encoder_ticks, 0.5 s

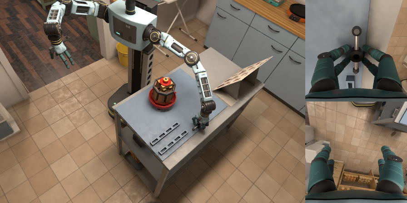R joints 115 23 -102 67 -68 97 132, 554 -133 341, 0 0 -100, 0 100 0, 112, tips 19 -66 131, 19 66 131, -19 66 131, -19 -66 131. L joints 34 90 -75 47 -60 61 25, 250 737 34, 0 0 -100, 26 96 0, 28, tips 19 22 131, 19 -22 131, -19 -22 131, -19 22 131. Torso joints 723. Base. Camera 1123 789 1285, -54 -27 -80, -54 83 9
3354,2311,883,2805,1270,3150,3555,112,19,-66,131,19,66,131,-19,66,131,-19,-66,131,2439,3068,1194,2587,1363,2741,2328,28,19,22,131,19,-22,131,-19,-22,131,-19,22,131,723,0,0,2048

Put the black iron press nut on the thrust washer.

3354,2310,883,2805,1270,3151,3555,112,19,-66,131,19,66,131,-19,66,131,-19,-66,131,2439,3067,1195,2586,1361,2741,2328,17,19,17,131,19,-17,131,-19,-16,131,-19,17,131,723,0,0,2048
